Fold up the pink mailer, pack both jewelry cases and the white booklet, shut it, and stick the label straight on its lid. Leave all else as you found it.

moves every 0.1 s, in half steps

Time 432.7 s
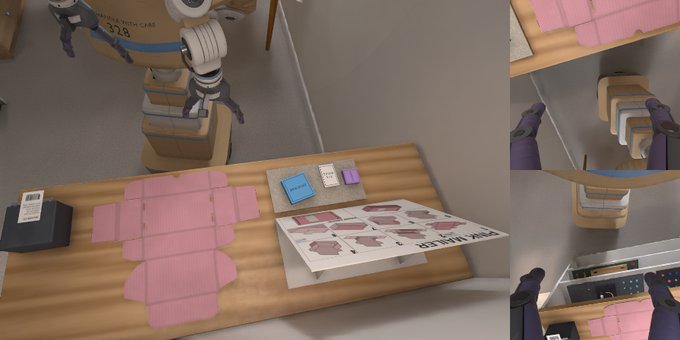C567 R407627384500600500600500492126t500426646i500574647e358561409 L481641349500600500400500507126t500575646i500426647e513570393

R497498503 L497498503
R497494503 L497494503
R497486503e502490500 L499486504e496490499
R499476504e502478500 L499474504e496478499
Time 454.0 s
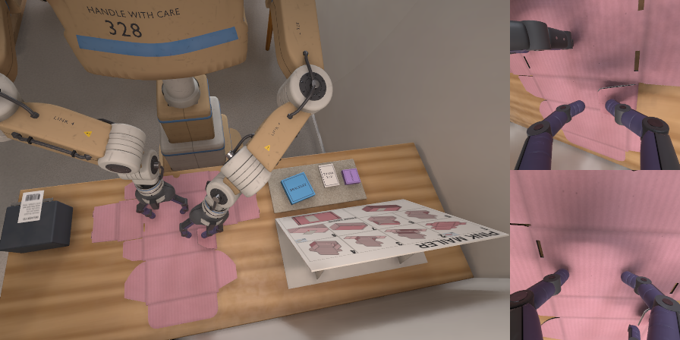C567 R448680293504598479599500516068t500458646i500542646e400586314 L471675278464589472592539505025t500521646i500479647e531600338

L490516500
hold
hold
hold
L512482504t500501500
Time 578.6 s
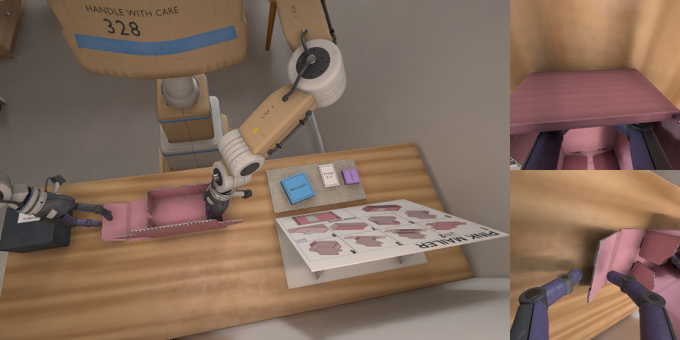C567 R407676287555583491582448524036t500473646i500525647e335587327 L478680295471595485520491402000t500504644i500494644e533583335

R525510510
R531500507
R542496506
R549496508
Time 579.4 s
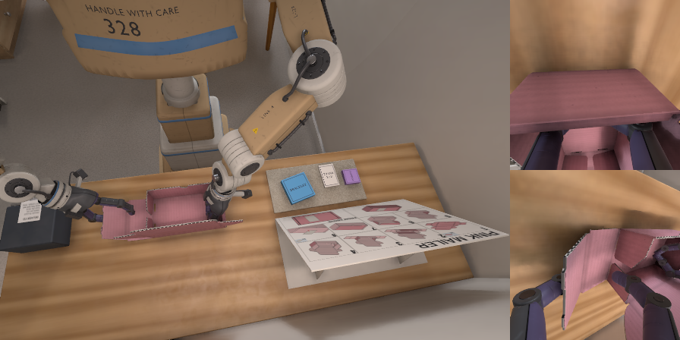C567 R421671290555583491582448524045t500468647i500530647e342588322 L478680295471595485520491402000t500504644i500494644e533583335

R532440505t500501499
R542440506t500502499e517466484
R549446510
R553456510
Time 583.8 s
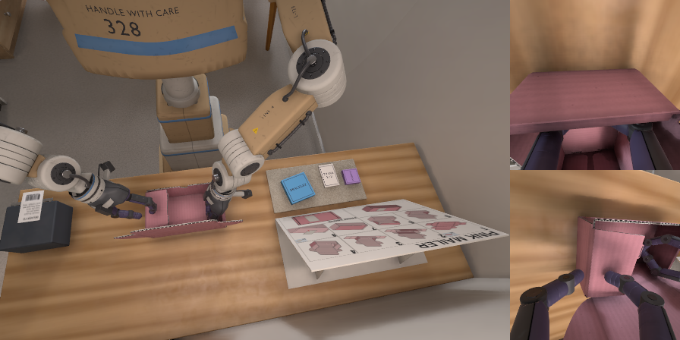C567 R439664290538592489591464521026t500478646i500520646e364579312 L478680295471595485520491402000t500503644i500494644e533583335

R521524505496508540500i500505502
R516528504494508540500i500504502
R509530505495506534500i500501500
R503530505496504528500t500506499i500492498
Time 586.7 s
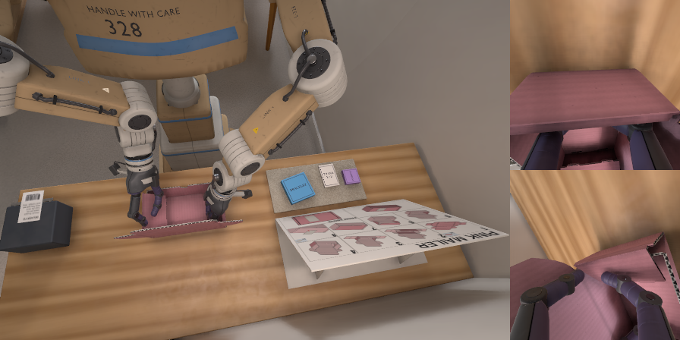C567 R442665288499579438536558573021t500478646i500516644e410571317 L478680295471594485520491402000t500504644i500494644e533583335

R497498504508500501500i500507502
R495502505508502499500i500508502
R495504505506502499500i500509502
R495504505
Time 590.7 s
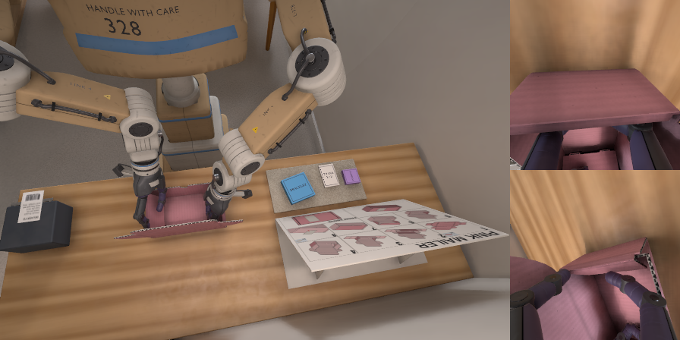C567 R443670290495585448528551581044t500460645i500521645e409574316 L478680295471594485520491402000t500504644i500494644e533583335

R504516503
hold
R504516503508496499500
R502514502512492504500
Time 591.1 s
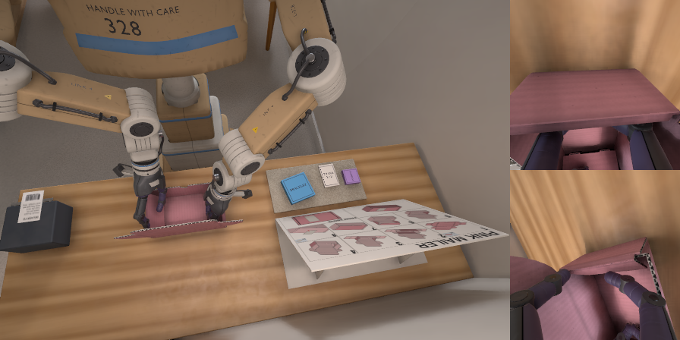C567 R443670291495585448528551582044t500460645i500520645e409574316 L478680295471594485520491402000t500504644i500494644e533583335

R498512502517488507500
R498512500521488505500
R498512500521488505500
R498516500517488505500t500510500i500502500
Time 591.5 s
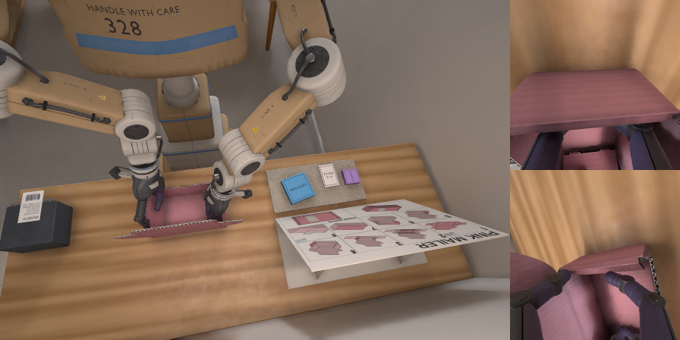C567 R443669291494589455519546587043t500461645i500520644e408572316 L478680295471594485520491402000t500504644i500494644e533583335

R498518500514490502500t500511500i500501500
Rt500512500i500499500
R500518502510496500500t500511500
R498518502i500499500
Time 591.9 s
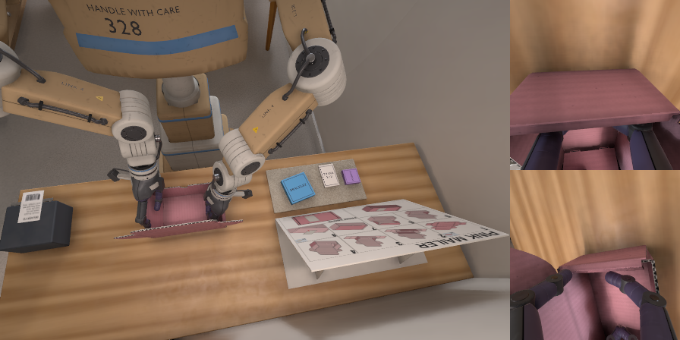C567 R443669290494590456515544588041t500462645i500520645e407572316 L478680295470594485520491402000t500504644i500494644e533583335

Rt500509500i500501500
Rt500506501i500511502
Rt500507501
R498498500500500500500t500508501 L498498500500500500500
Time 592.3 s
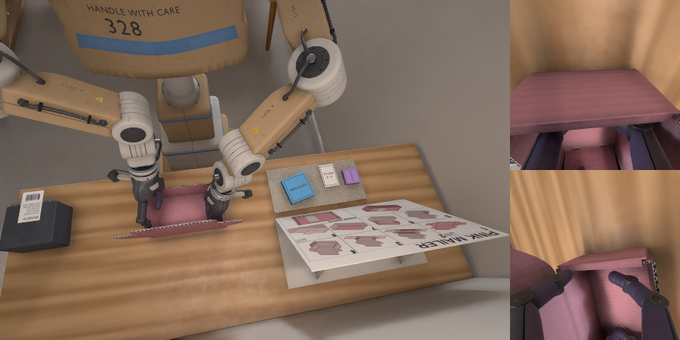C567 R443669290494590457514544589048t500463646i500527646e407572316 L478680295470594485520491402000t500504644i500494644e533583335

Rt500510501
Rt500509500
R499504506t500507500
Rt500507499
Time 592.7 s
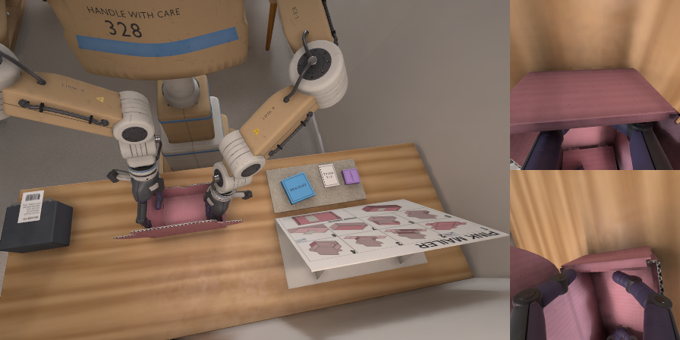C567 R442669290494589455514545588047t500467647i500531646e407571316 L478680294470594485520491402000t500504644i500494645e533582335

L499500504
R499508506 L499504506
R498512510508500499500 L499510508
R496516512510500498500t500508498 L500516510500502498500
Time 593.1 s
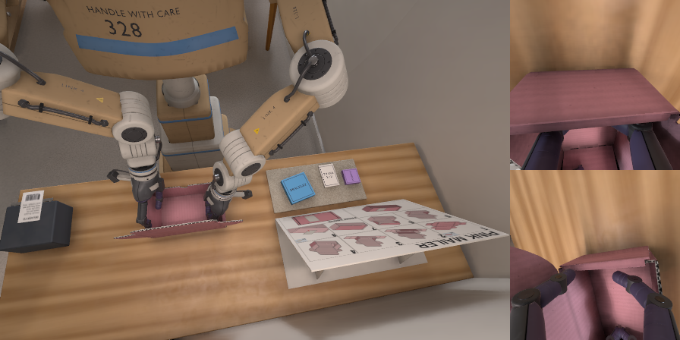C567 R443669290494590456514544589049t500465647i500531646e407571316 L478680294470594485520491403000t500504644i500495645e533582335

R496518512512500498500 L502522510
R497518510t500512498 L502526512
R497518508510502500500 L502526512505500497500
Rt500515498 Lt500471481
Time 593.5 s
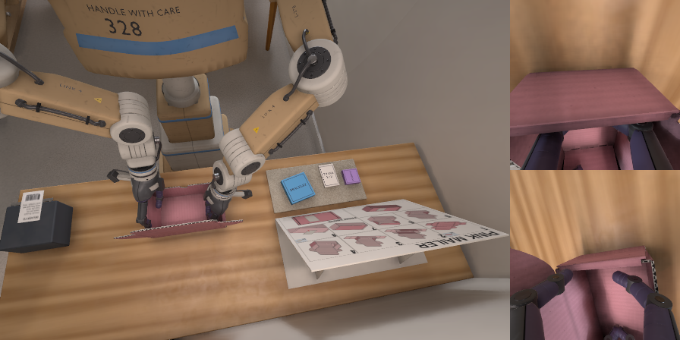C567 R443669291494591458514542589051t500463646i500531646e406572315 L478680294471594484520490402000t500504644i500495644e533583335

Rt500517498
R495518507t500518498
R495514507508496499500
R493508507508492503500t500519497
R491500507507488505500t500520497
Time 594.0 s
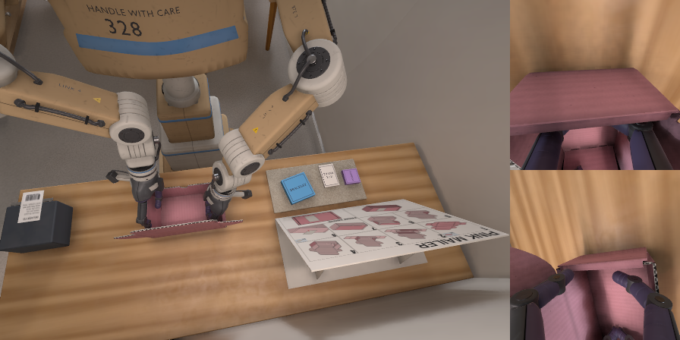C567 R442669290494590458511543590049t500465646i500531646e406571315 L478680294471594484520490402000t500504644i500495645e533583335

R491494507505486505500t500520497
R493492507501488504500
R491496505499488504500
R490498502499492504500t500505498
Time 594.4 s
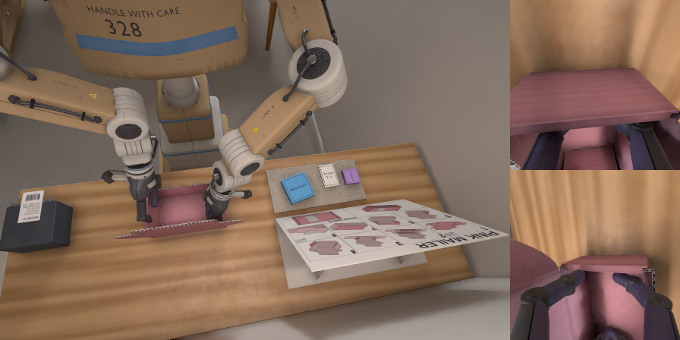C567 R441667291495590456501544590035t500480645i500531647e405569315 L478680294471594484520490402000t500504644i500495645e533583335

R486500502t500501499
R486498502t500498500
R484496502t500495501
Rt500494501
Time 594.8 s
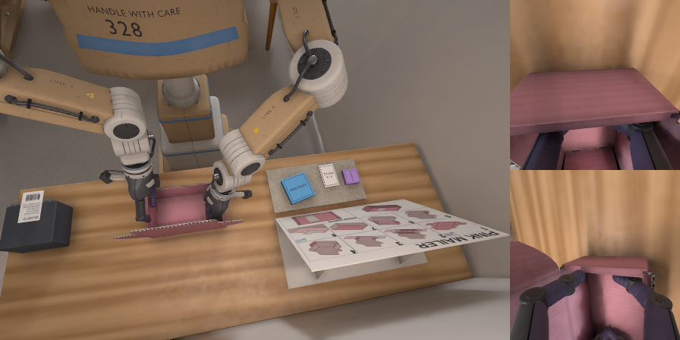C567 R440667291495590456500544590036t500478644i500531647e404569315 L478680294470594484520490402000t500504644i500495645e533583335

Rt500492501
Rt500493501
Rt500495501
Rt500497501
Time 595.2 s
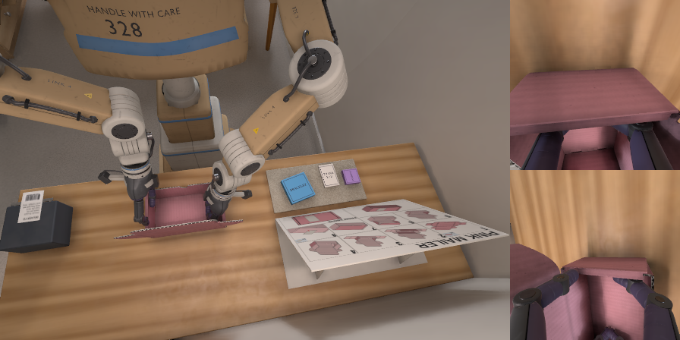C567 R440667291495590457500544590045t500470646i500531647e404569315 L478680294471594484520490402000t500504644i500495645e533583335

R492500501
R492506501502498502500t500499500
R492510499
R492512499504498503500
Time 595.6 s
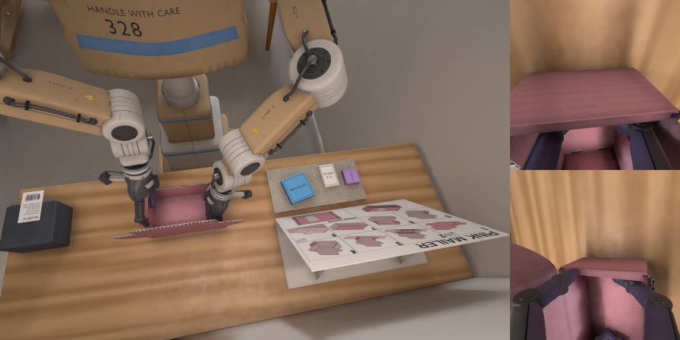C567 R440668291495590457500543590045t500468646i500530646e404569315 L478680294471594484520490402000t500504644i500495645e533583335

R492514499
R492516501i500501501
R494518501504498503500
R494522499i500502501
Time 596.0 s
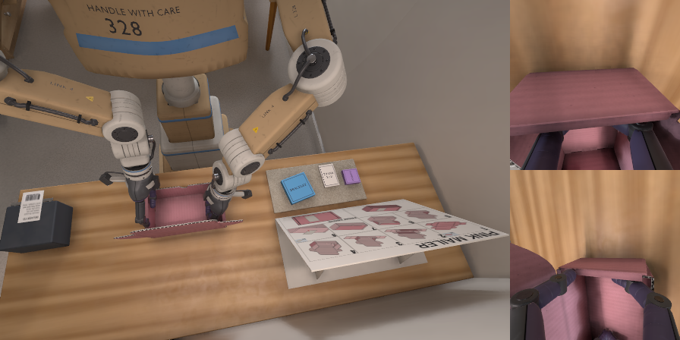C567 R440669291495591458499542591045t500467645i500529646e404570315 L478680294471594484520490403000t500504644i500495645e533583335

R494522499504498503500t500502501i500503501
hold
Ri500504501
hold
Ri500505501
R496516499504500501500t500504500i500494499
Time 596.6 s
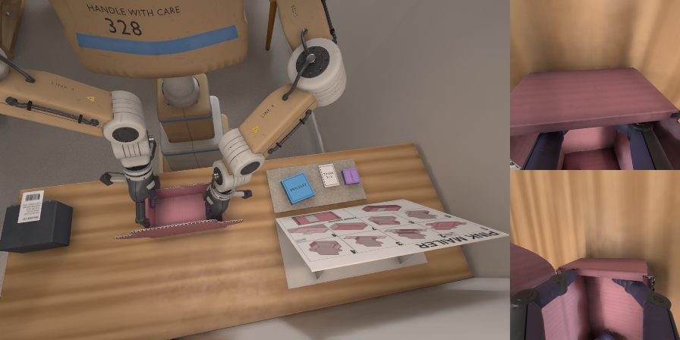C567 R440669291495591458499542591045t500468645i500529647e404570315 L478680294471594484520490403000t500504644i500495645e533583335

R500506500502504498500t500514497i500478494
R504494503499506496500t500525493i500465486
R509480505493508495500t500528491i500465484
R509468507496508487500t500518495i500486494
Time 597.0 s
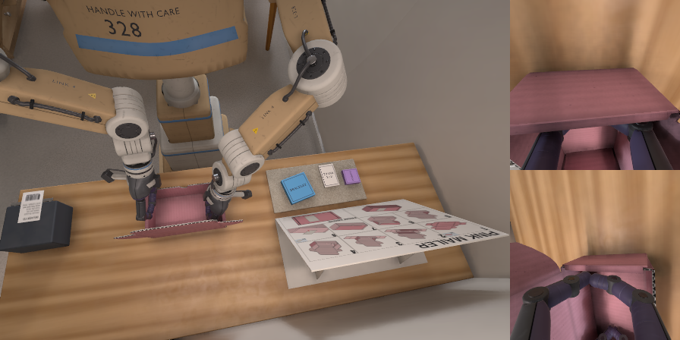C567 R442666291496589455505545589000t500489640i500500636e405570315 L478680294471594485520490402000t500504644i500495645e533583335

R505456507502506472500t500486506i500525510
R495450505508504459500t500483506i500528510
R498510500498498510500 L498498502500500500500
hold
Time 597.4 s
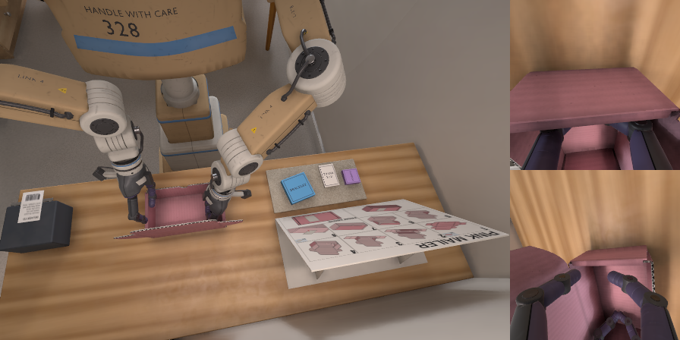C567 R441665291500590456508544590037t500473646i500526646e398566313 L477680294471594485520490402000t500504645i500494645e534582335

Ri500504501
hold
hold
hold
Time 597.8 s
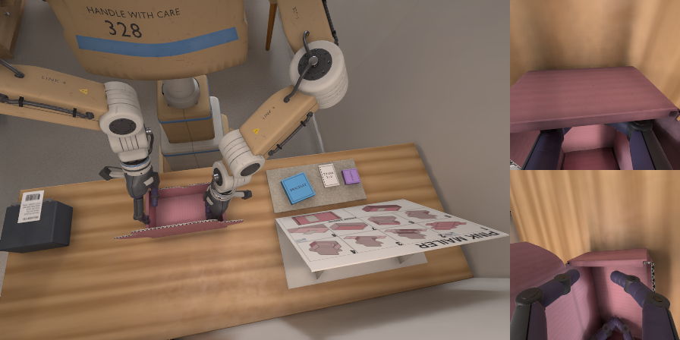C567 R442664291498589455508545589040t500472646i500528647e403568314 L478680294471594484520490402000t500504645i500495645e533582335

R495480503503502482500 L501506506
R491462503505504464500 L501512508502500498500
R488452502507502457500 L502518510
R484454502507502455500 L502524512
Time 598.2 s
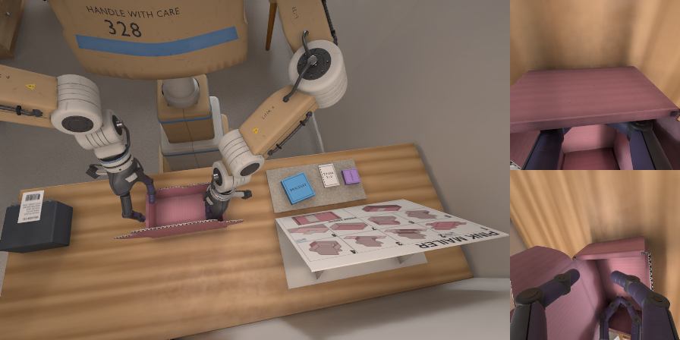C567 R441657291519589458519538590040t500472646i500528647e388564311 L478680294471594484520490403000t500504645i500495645e533583335

R462464496510502449500e327508508 L504526513504502499500
R437480490513502443500e288542534
R428494481513500441500e288566565 L502526512505500497500
R430502469513500441500
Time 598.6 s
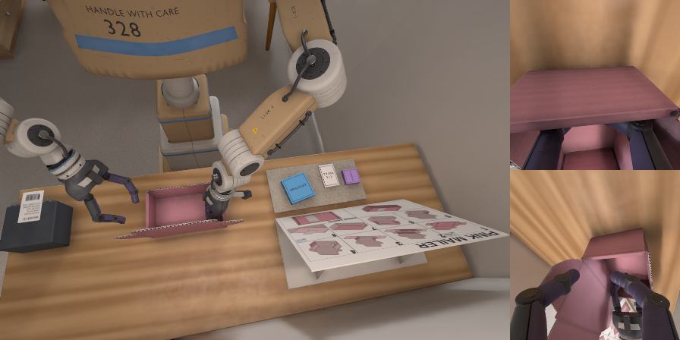C567 R430654289551579466532519593040t500472646i500528647e349571317 L478680294471594484520490403000t500504645i500495645e533583335

R438510458511502441500
R447514451509502443500
R470518445507500457500
R495518443502500474500
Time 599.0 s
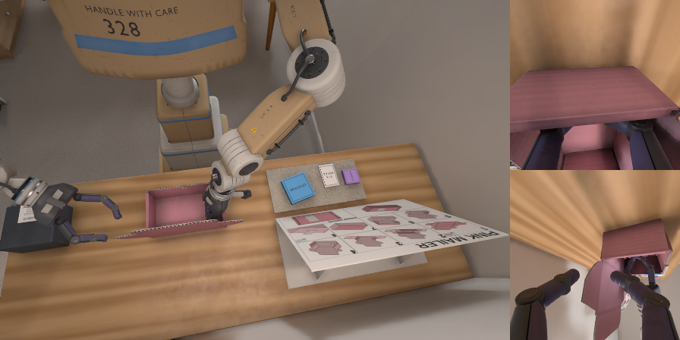C567 R422656278575560470537501593040t500472646i500528647e332583329 L478680294471595484520490403000t500504645i500495645e533583335

R508512463500500488500
hold
hold
hold
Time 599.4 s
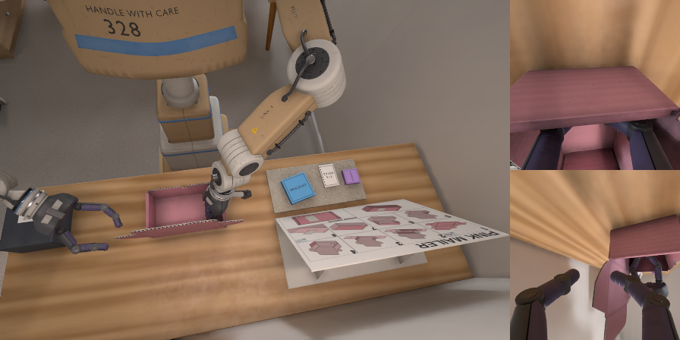C567 R422658275576557470537500593040t500472646i500528647e334586328 L478680294471595484520490403000t500504645i500495645e533583335

R530498503t500505500i500495500
R556498504t500509498i500488497
R560498507t500504500i500496500e536504473
R547498513t500510497i500485496
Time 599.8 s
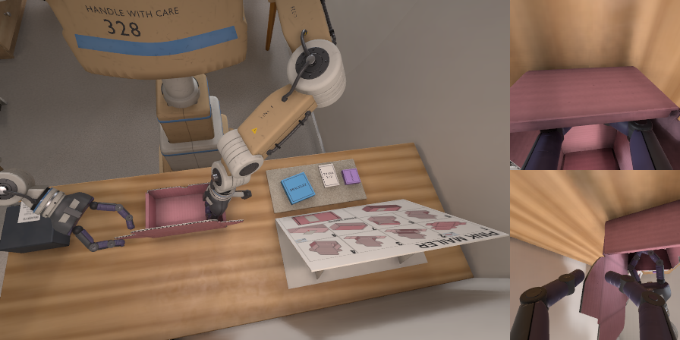C567 R432658276577557470537500593026t500478645i500521646e338587324 L478680294471594484520490403000t500504645i500495645e533583335

R524496526500508502500t500498501i500503501
R508496542502516500500i500504501
R507496550500518500500t500495501
R513496548500518500500t500499500
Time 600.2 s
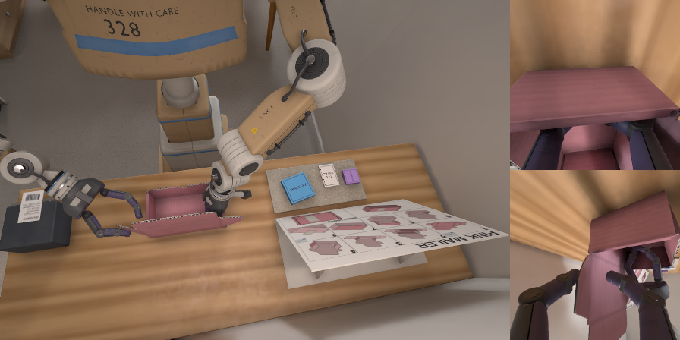C567 R434657283573557462546500589032t500473647i500522646e337588325 L478680294471595484520490403000t500504645i500495645e533583335

R524496544500518500500
R532496541500520500500t500503499
R541496535500520500500t500504499
R547496525500518500500t500505499
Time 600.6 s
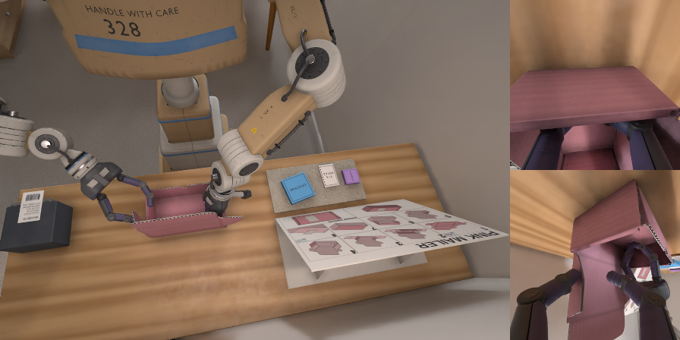C567 R440657290566558452558500581034t500473647i500523646e340592324 L478680294471595484520490403000t500504645i500495645e533583335

R550498514500518500500t500506499e557520472
R554498502500518500500t500506499
R556498488500518500500t500506499
R556500476500516500500
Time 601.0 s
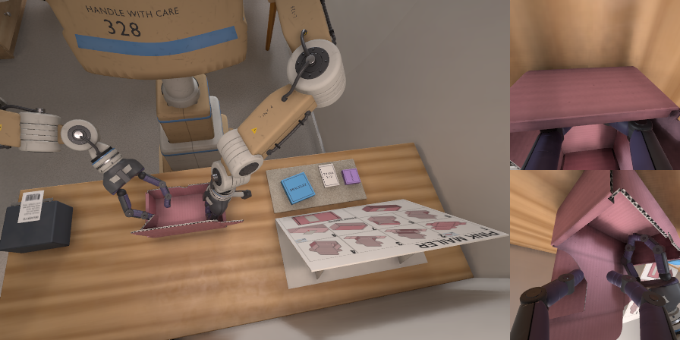C567 R451657289560558444568500573028t500478646i500523646e352596319 L478680294471595484520490403000t500504645i500495645e533583335

R551500459500512500500
R542500452500510500500
R523498467t500499500
hold
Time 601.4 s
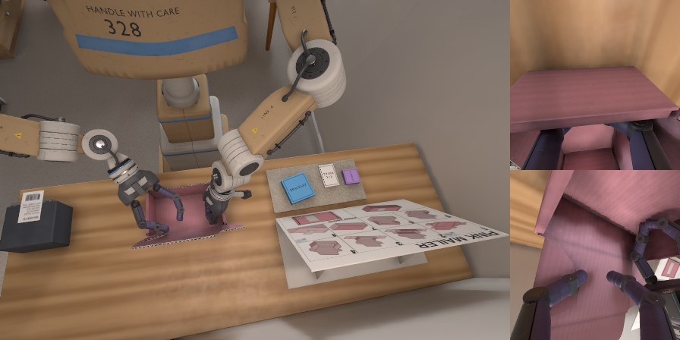C567 R457658282556558441572500569024t500482644i500523646e362598316 L478680294471594484520490403000t500504645i500495645e533583335

Rt500495501
R498496502t500494501
R486496522498498500500t500493502
R471496542498496500500t500492502
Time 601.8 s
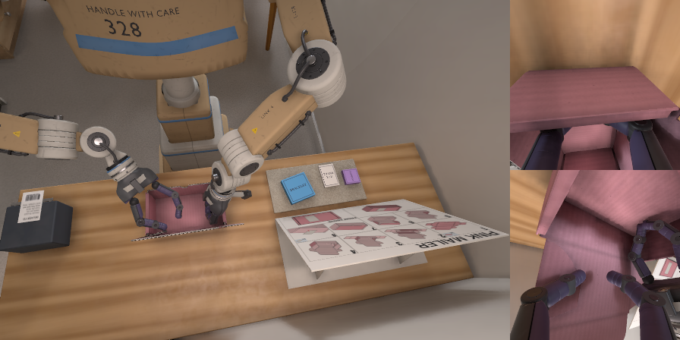C567 R456657285557557441572500570028t500478645i500523646e361598316 L478680294471594484520490403000t500504644i500495645e533583335

R450496549500490500500t500493502e443490518
R435498541500484500500e425482525
R438498525500484500500
R447498516500488500500t500502500
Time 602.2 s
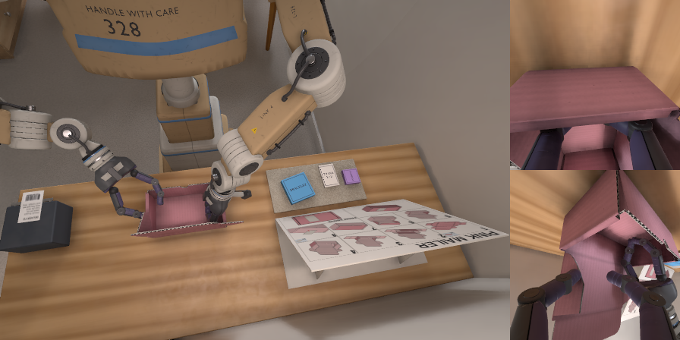C567 R443657292562558447565500576033t500473647i500523646e347595321 L478680294471595484520490403000t500504644i500495645e533583335

R465496531
R479496547t500503499
R492496537
hold
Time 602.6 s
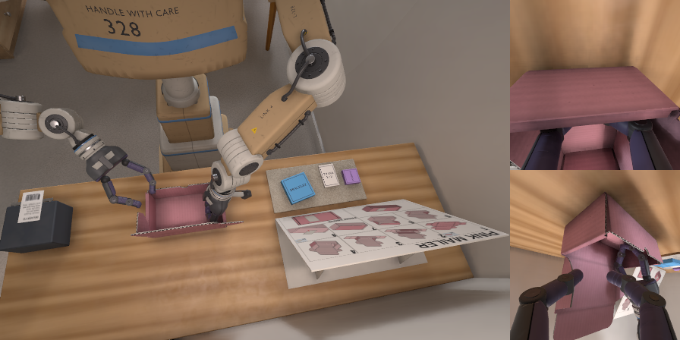C567 R439656299563558448564500577030t500477646i500523646e340596326 L478680294471594484520490403000t500504645i500495645e533583335

hold
hold
Rt500504500i500495500 L502516514504502499500t500472481i500540470
L500502514504504499500t500482488i500529481
Rt500502500i500499500 L496470512t500502498i500504496
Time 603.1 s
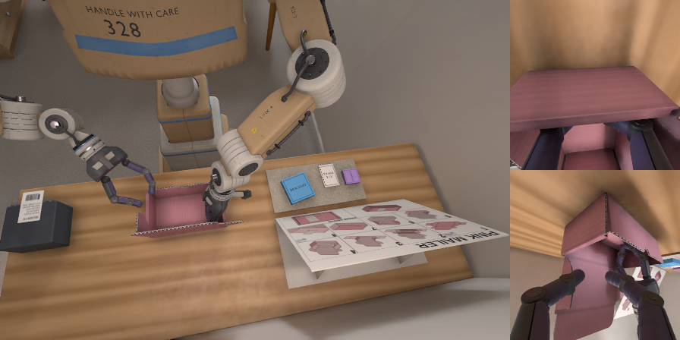C567 R439657298563558448564500577024t500479646i500520646e340596326 L478680295472595486519491402000t500505645i500495645e533582335

R503496505500502500500t500507498i500489497 L495436509t500517501i500485501
R513494510507510505500t500500501i500499500 L495416505t500518502i500482502
R522492515517522509500t500507498i500489496 L499418504t500514502
R526492514521528511500t500498501i500503501 L504432503
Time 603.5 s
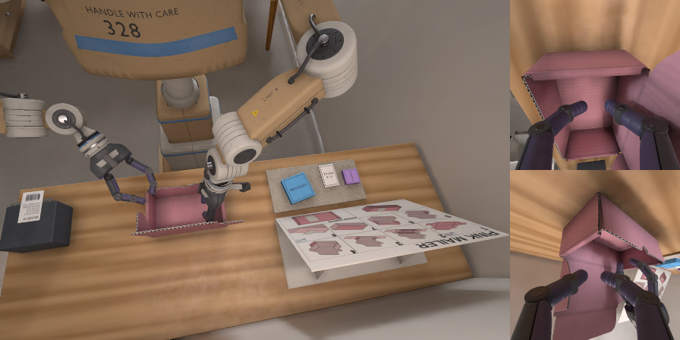C567 R441656300558562447569497572015t500483645i500514645e346594321 L477666295472595486518491402025t500522646i500480646e535573335

R523494508518528513500e626434432 L506452503
R520494503516528513500e642436443 L506464503
R518494499518528513500i500503501e643442465 L506466503
R525498498522534515500e649444480 L513468506499498504500
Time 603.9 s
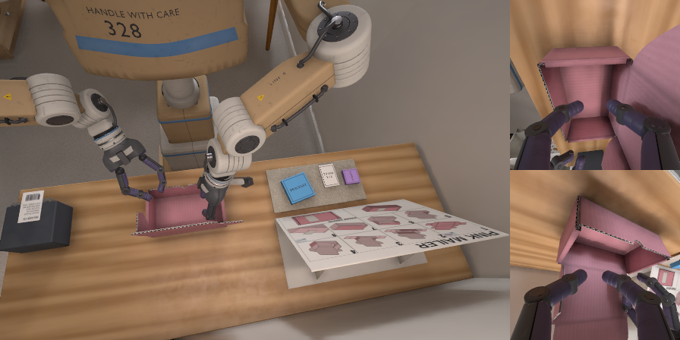C567 R445655301543573447582494557019t500481646i500517646e371583311 L478657295471595487518492402029t500524646i500477647e537567336

R535510493529546521500e662436498 L533476511496490516500
R545524487533554523500e649456515 L556484517492480529500
R547538483533552523500e618494524 L575486524488474539500e641528570
R540550480528542518500 L582486521487470543500
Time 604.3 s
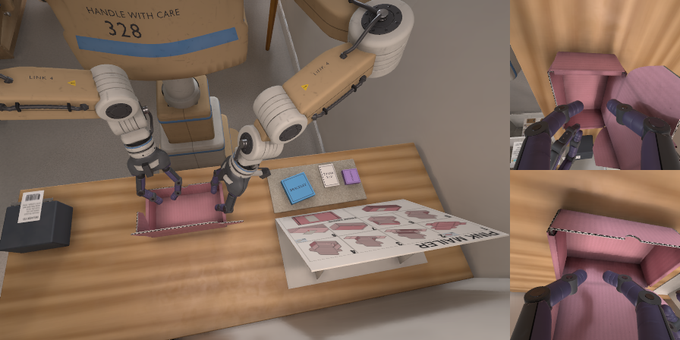C567 R453661298514588454597497525020t500481646i500518646e400575313 L488653298458588477532491406029t500524646i500477647e558569345

R522560475515522508500 L578492506487468545500
R504568476506506503500 L573506489487468545500
R496564485 L564514475487472543500
R495554495 L556520466488474537500
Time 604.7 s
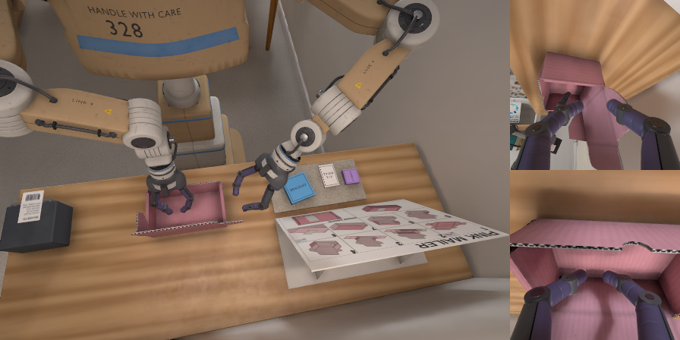C567 R456675294506592460599501515020t500481646i500518646e406584316 L503653296440568458554496416029t500524646i500477647e578580364

R496538501 L537526457490480527500
R497526504 L515524458494488515500
R498524502 L500514474
R496524501
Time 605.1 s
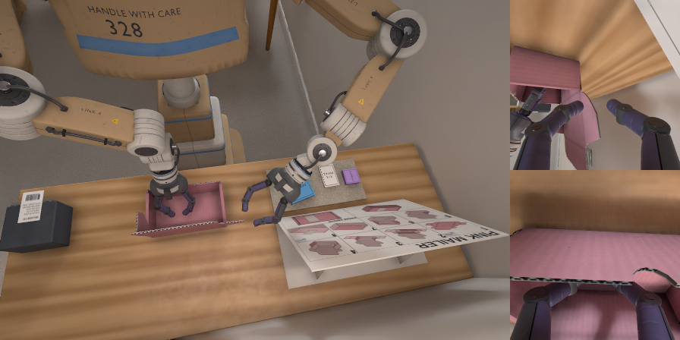C567 R456680294506591459599501516020t500481645i500518646e407588317 L508658288437558449563500422029t500524646i500477647e578588366

R496524501t500501500i500498500 L498500500
Rt500506499i500490498 L500500498500500500500
R496524501502500498500t500513496i500480493
Rt500521492i500470486
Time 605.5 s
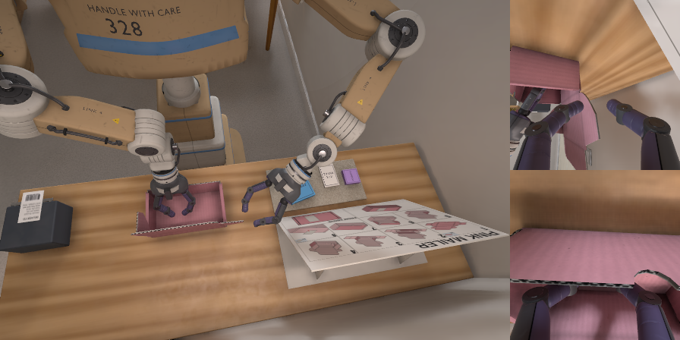C567 R456681294505591459599502515011t500484644i500512644e407588317 L508658288437558449563500422029t500524646i500477647e578588366

Rt500519492
Rt500490506i500516507
Rt500486508 L495496503
R498498502500500500500t500484509 L498498502
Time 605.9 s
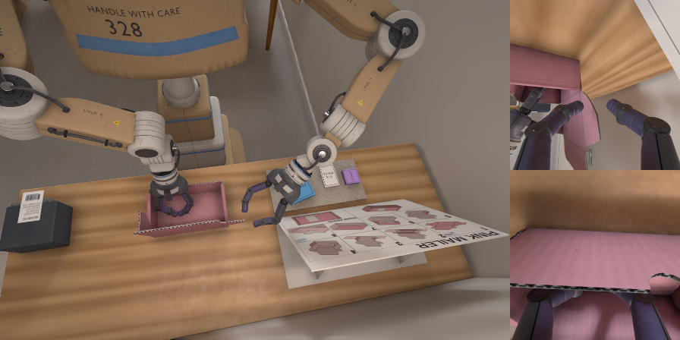C567 R456681293505591459599501515000t500490641i500507642e407589317 L508658288437558449563500422029t500524646i500477647e578588366

R494500501t500483508i500514505
Rt500483506i500512504
Rt500484505i500510503
Rt500484504i500509502
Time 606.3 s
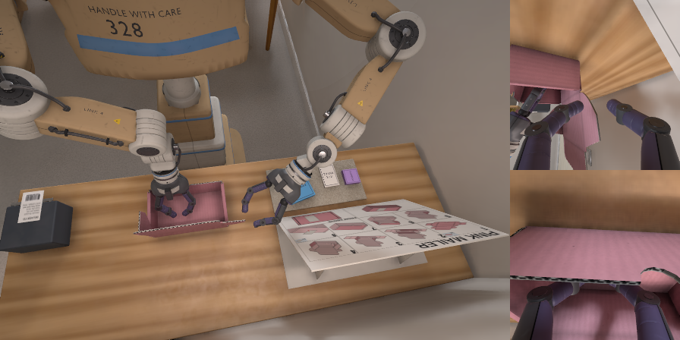C567 R456680293505591459599501515015t500484646i500516646e407588317 L508658288437558449563500422029t500524646i500477647e578588366

R490510500t500485504i500508502 L498496502
R498498502500500500500t500485504i500507502
hold
Rt500490502i500501501
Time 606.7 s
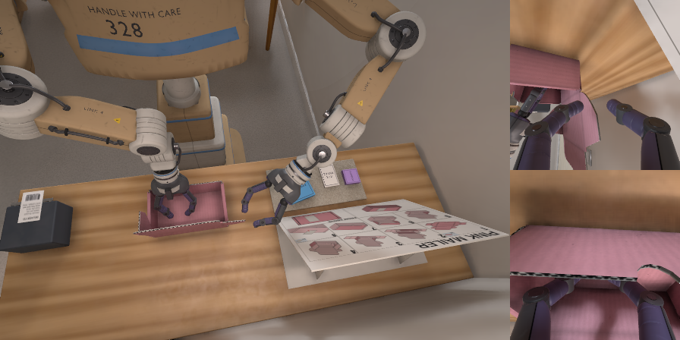C567 R457680293505591459599501515032t500475649i500523648e408588317 L508658288437558449563500422029t500524646i500477647e578588366

Rt500495500i500496499
Rt500497500i500495499
Rt500500499i500495498
Rt500501500i500497499
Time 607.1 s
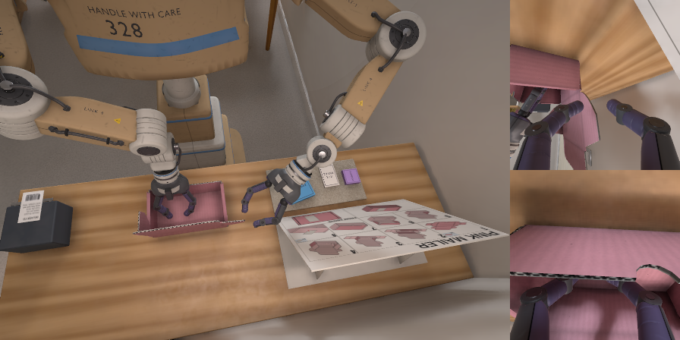C567 R457680293505591458599502515029t500473648i500519647e408588317 L508658288437558449563500422029t500524646i500477647e578588366

R493504503t500503500
R493508503500500498500t500504499
R493512503t500505499 L498498502
R495516505503500496500t500505499
